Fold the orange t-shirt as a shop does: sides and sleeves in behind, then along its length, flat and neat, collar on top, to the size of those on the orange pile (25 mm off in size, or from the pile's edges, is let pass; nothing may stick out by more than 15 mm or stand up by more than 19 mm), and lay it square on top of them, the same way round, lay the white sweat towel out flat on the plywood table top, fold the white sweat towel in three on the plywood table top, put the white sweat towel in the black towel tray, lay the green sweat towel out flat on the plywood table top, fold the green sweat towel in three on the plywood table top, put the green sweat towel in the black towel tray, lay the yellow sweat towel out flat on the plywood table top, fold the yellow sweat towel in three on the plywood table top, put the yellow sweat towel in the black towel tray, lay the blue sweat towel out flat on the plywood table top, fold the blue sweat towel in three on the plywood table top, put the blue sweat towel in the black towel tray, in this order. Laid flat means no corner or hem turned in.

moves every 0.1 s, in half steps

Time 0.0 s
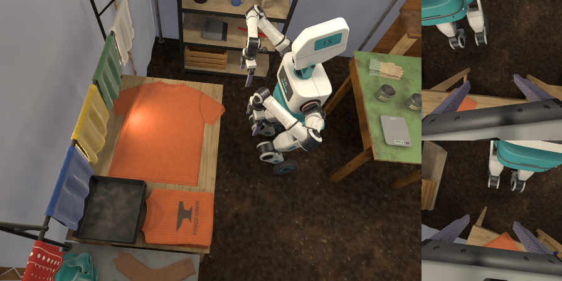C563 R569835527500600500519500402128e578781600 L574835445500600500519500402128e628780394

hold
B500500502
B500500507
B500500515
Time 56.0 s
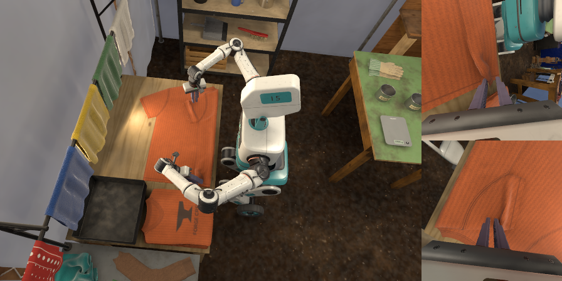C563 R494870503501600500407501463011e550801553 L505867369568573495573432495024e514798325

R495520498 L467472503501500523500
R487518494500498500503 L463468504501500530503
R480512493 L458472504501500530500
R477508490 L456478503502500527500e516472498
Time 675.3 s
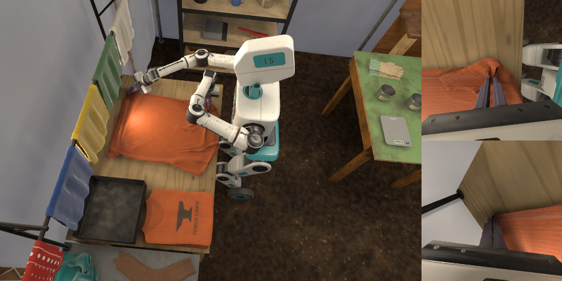C563 R388873517431572506550553432002e503814541 L513873493498599486600501496010e497792431

L498500501
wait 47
L500500500500500500497
hold
hold
hold
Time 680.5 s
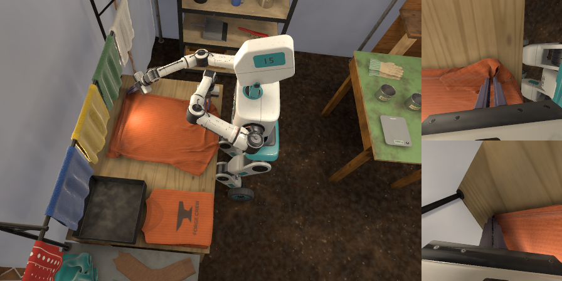C563 R388873517431572506550553432002e503814541 L513873493498599486600501496010e497792431

hold
hold
L500500500500500500495
hold
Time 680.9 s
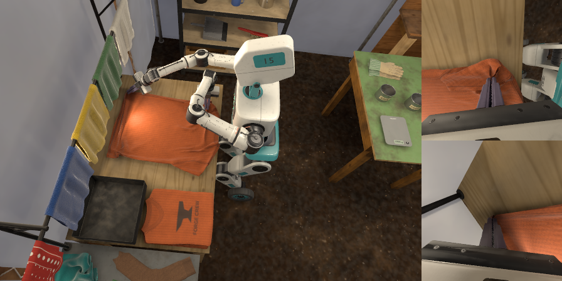C563 R388873517431572506550553432002e503814541 L513873493498599486600501496003e497792431

hold
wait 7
L498490501
L498478501
L498470501500498500500
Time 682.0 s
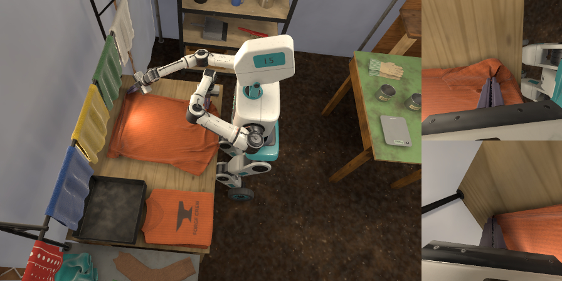C563 R388873517431572506550553432002e503814541 L513871493498599486600501496003e497791430

L499470498
L497470499
L500474500499500498500
L501486502
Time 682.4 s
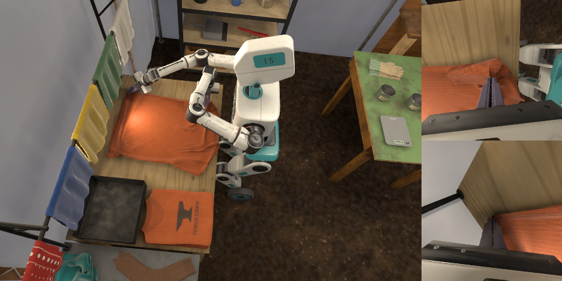C563 R388873517431572506550553432002e503814541 L512864493499599486600500496003e497788430

hold
hold
hold
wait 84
L500490506508500499500
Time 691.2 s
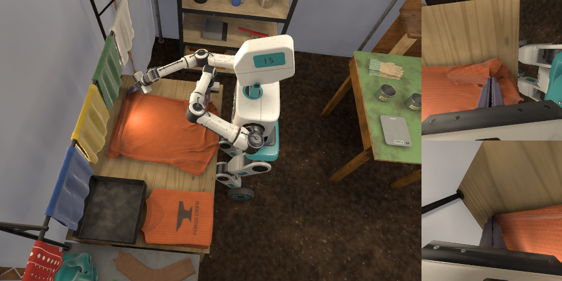C563 R388873517431572506550553432002e503814541 L512864493499599486600500496003e497788430

L501480513515500500500
L502474516519500499500
L503474523521500498500
L504476526523500497500
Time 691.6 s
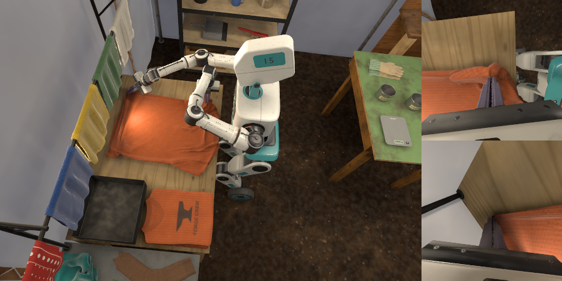C563 R388872517431572506550553432002e503814541 L513860496500600497600500496003e495786424

L506476532525500498500
L506480536527500498500
L508486540529500497500
L508494546532500498500
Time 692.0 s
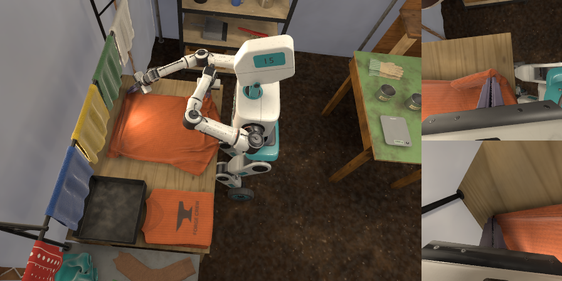C563 R388873517431572506550553432002e503814541 L514855504501598519600499496003e493787419

L510500552532500498500
L512504558532500498500
L512506562532500498500
L513510559529500497500
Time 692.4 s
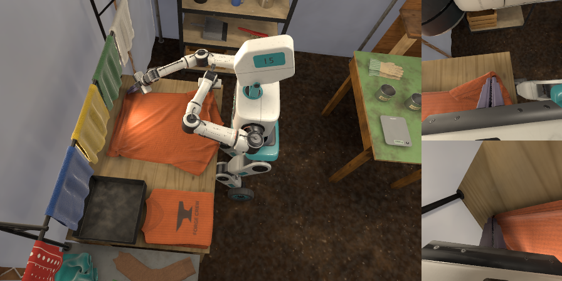C563 R388873517431572506550553432002e503814541 L516855517503591541600499496003e492793417

L514512555527500498500
L512516547523502499500
L512520540519502499500
L510524535516500498500
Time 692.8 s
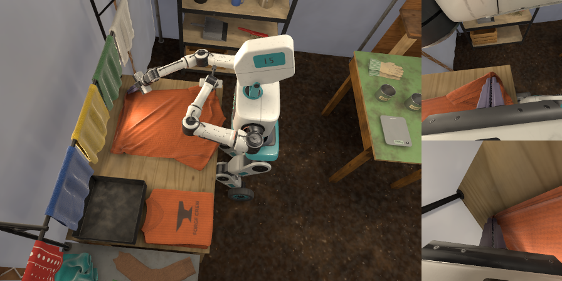C563 R388873517431572506550553432002e503814541 L519859527504583556600498495003e492800418

L508528529514500498500
L507526523513500499500
L506524519511500500500
L504514511
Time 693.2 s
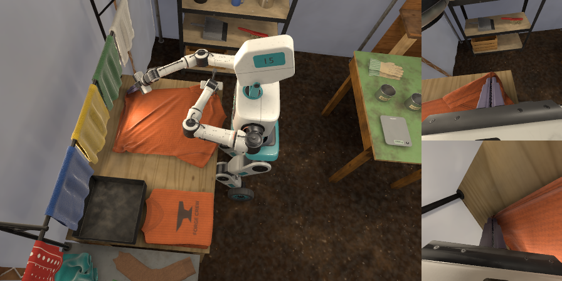C563 R388873517431572506550553432002e503814541 L520864532505578563600498495003e492807419

hold
hold
hold
L500500500502500499500
hold
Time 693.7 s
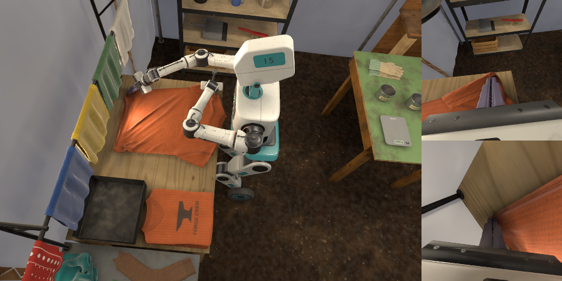C563 R388873517431572506550553432002e503814541 L520865533505576564600498495003e492808419

hold
hold
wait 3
R501500508
R502500516
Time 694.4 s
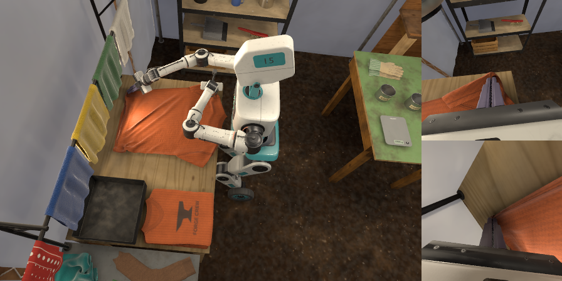C563 R388872519431572506550553432002e503814542 L520865533505576565600498495003e492808419

R505500524
R506502526
R508502529
R508502529499498503500
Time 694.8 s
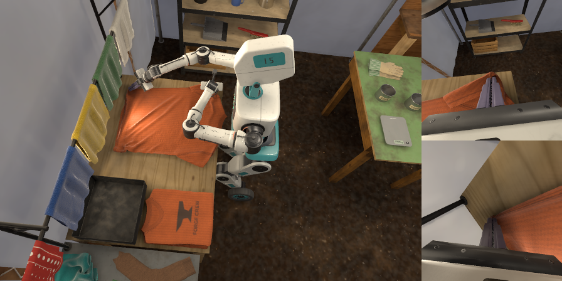C563 R389873524431572506550553432002e505815547 L520865533505576565600498495003e492808419

R506502532
R506502530
R505502524
R506502519
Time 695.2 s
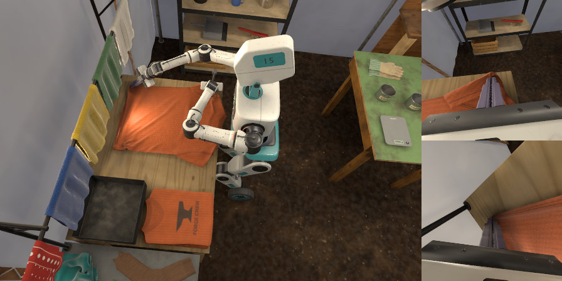C563 R391873530430571505550553432002e508815552 L520865533505576565600498495003e492808419

hold
hold
hold
R501500502500502500500 L500490494496500500500
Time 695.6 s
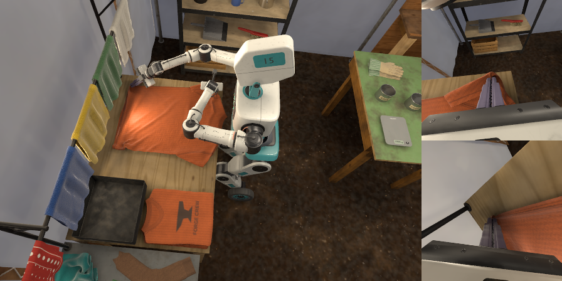C563 R391873531430571505550553432002e508815553 L520865533505576564600498495003e492808419

R501500502497504499500 L497480486490500502500
R500498500497504499500 L496474480487502501500
R499498498497504499500 L495470478487500501500
R499496498496504500500 L494468474486500502500
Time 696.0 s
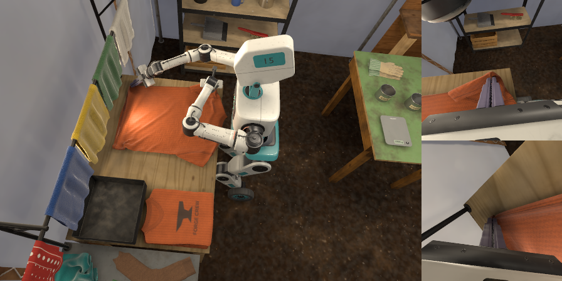C563 R391873531431572506548551429002e508815552 L519859528504582557600498495003e492802419

R499494496494506500500 L495466472484500502500
R497490493494508500500 L494462470483500500500
R497488486494508500500 L494460470481500501500
R497484482492510501500 L493460466481500501500
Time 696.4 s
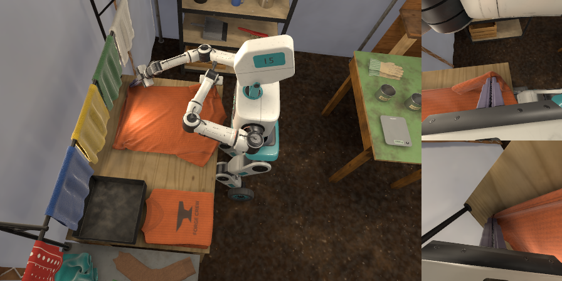C563 R391870529431572506544548424002e507814551 L518851522503589546600499495003e492793419

R495482478490510502500 L495460465481500501500
R495478476490510502500 L494458464481500501500
R496478474492510501500 L494458464481500501500
R497476471489510500500 L494460464481500501500
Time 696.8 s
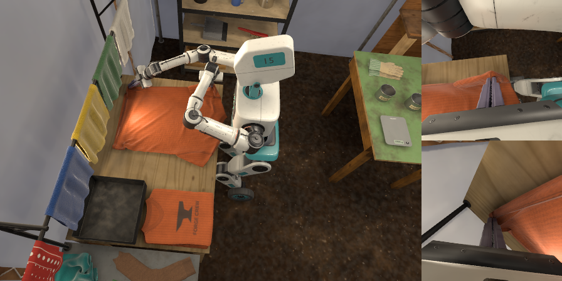C563 R390866523431572506537542417002e506813549 L517842514503594533600499496003e493785420

R496474469487512501500 L492462464482500503500
R494472470487514501500 L493464466484500502500
R495470467487514501500 L494466468485500500500
R496470469488512503500e490480485 L494470468486500502500
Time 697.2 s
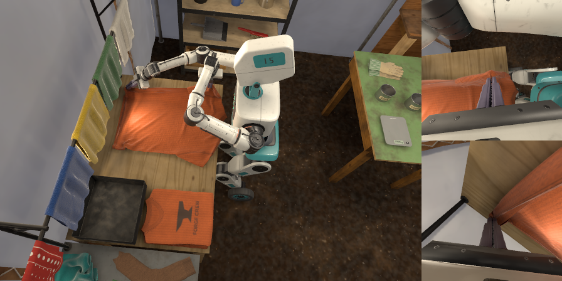C563 R389859516431572506529534410002e504811545 L515834506502598522600499496003e495779420

R497472471490510502500e489482483 L495472472487500501500
R498474473490510502500 L495474476487500501500
R497478475492508501500 L494480479490500502500
R498488486496504500500 L497488488
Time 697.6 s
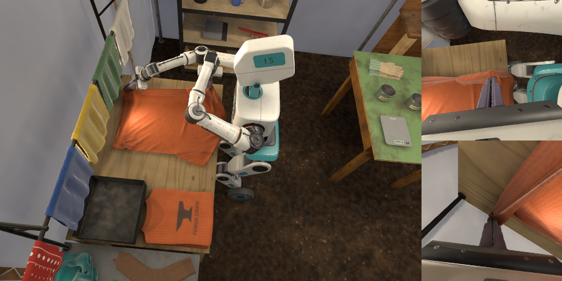C563 R388854511431572506522529407002e502808541 L514829501501599514600500496003e497775420

R499496496 L500496496498500501500
L500500500
hold
hold
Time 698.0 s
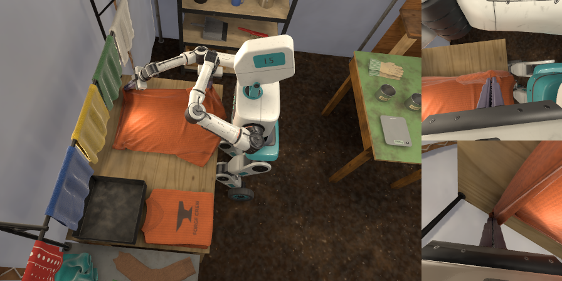C563 R388854511431572505522528407002e502808541 L514829501501599513600500496003e497774420

hold
hold
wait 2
R498508490496504501500 L498504490497500499500
R498516479492508501500 L496508480494500500500
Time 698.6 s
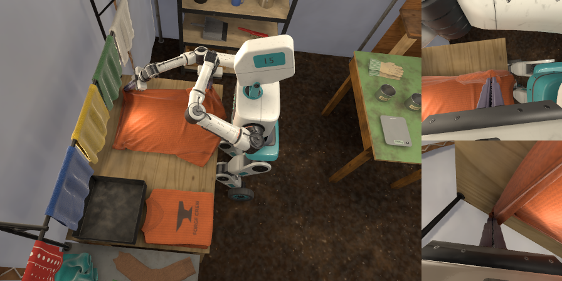C563 R388855509431572505521527406002e502808540 L514829500501599512600500496003e497774420

R498522473492510501500 L494512474492500501500
R498522473490510502500 L495514472492500501500
R498524468490510502500 L494516470489500500500
R496526469488512503500 L493518466487500501500
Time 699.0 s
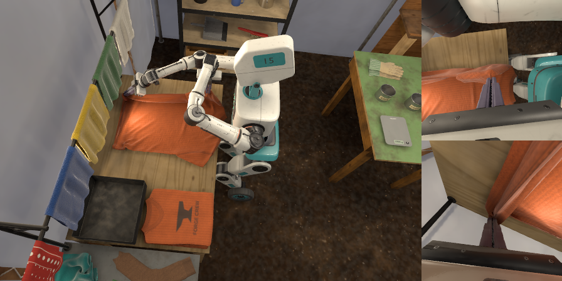C563 R388860503431572505513520403002e501811535 L513833494500600505600500496003e496775418

R497526467487514501500 L494522464487500501500
R496526469487514501500 L493524462487500501500
R497526465488512503500 L492528460486498502500
R497530465488512503500 L492532460486500502500
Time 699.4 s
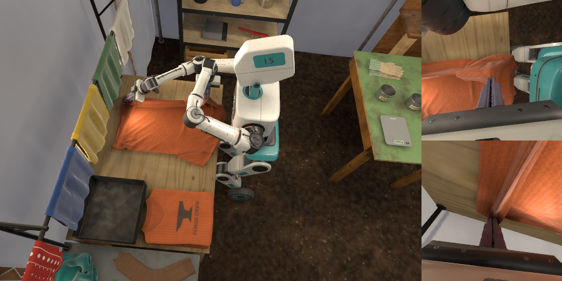C563 R387866496430572506503511401002e500814528 L511838485499600495600500496003e495776416

R495526467487512501500 L492536458485500500500
R496520474487512501500 L491538456483500500500
R498514484492508501500 L493538455484500502500
R499508492496504501500 L494536457484500502500
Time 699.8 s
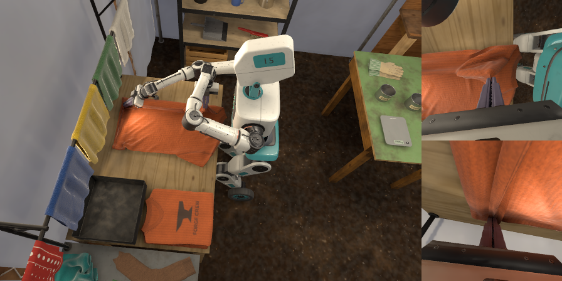C563 R386870491430572505496504400002e500816522 L510847476499599483600501496003e494779414

R500504494496502500500 L494534459484500502500
R500504496497502499500 L492534460484500502500
R499504498498502501500 L493534462484500502500
R499504498498502501500 L496534463485500500500
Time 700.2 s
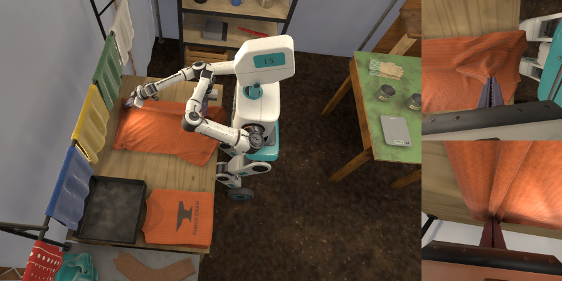C563 R386871490430572505495502400002e500817521 L508854467498596471600501496003e493781414

R499504498497502499500 L497532465486500502500
R499504498497502499500 L495528467487500501500
R499502498498502501500 L496526469487500501500
R499502498498502501500 L497524471489500500500
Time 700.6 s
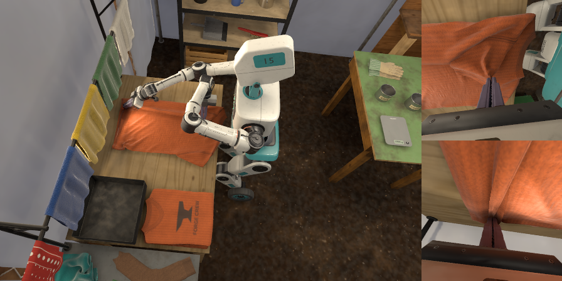C563 R386871490430572505493500400002e500817520 L508860460497592462600501496003e492784414

L498522475490500502500e500500500
L498518479492500501500
L498510490
hold
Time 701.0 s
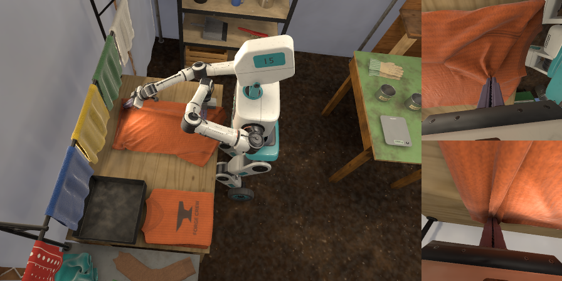C563 R386871490431572505493500400002e500817520 L507863456497591458600501496003e492785414

hold
L500500500
hold
R500502500 L499506498503500501500
R502502499 L498512494507500501500
R502504499498502501500 L499518492513500499500
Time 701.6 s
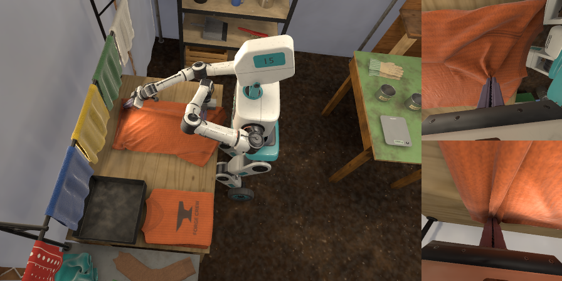C563 R386871490430572505493500400002e500817520 L507865456496592460600502496003e492785412

R502506499 L500522489516500498500
R502508499 L497526488519500499500
R504508499499500498500 L497526488517500500500
R504508499 L497524488514500498500
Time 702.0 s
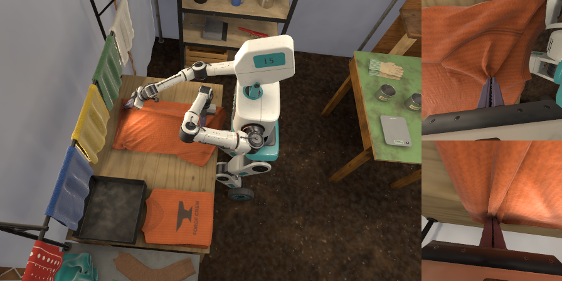C563 R387872489430571505492500400002e500818521 L507870454497596472600502496003e490788402

L498520490514500498500
R503508501 L499514492
hold
L500502500500500500500
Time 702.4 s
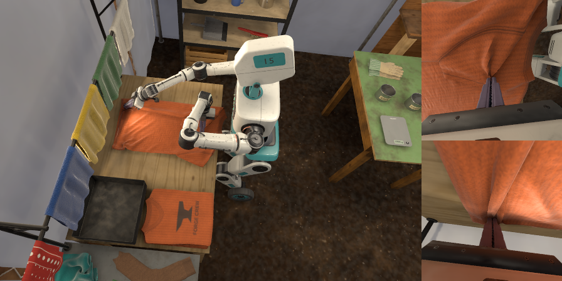C563 R387872489430571505492499400002e500818521 L507873452498598479600501496003e490789395

R502508499
hold
R500500500500500500500
hold
